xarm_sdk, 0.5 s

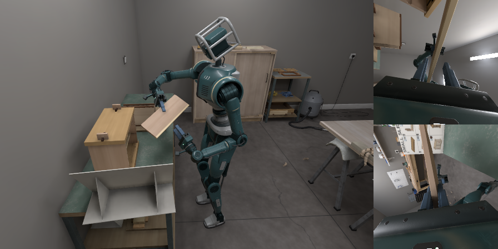R 395 49 286, -14 84 -52, 17 -50 -85, 12. L 335 158 209, 42 -74 52, -16 50 85, 38. Base. Camera 522 1214 840, -20 -85 -49, -97 23 0
right.set_servo_cartesian([395.0, 49.3, 286.5, -121.7, -4.0, 12.1])
right.set_gripper_position(92)
left.set_servo_cartesian([334.9, 158.4, 208.9, 58.5, 5.4, 26.3])
left.set_gripper_position(293)
base.move(0.0, 0.0, 0.0)

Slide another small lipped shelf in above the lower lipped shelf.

right.set_servo_cartesian([395.8, 51.6, 285.0, -121.0, -4.2, 12.1])
right.set_gripper_position(0)
left.set_servo_cartesian([333.9, 158.0, 208.8, 58.5, 5.4, 26.3])
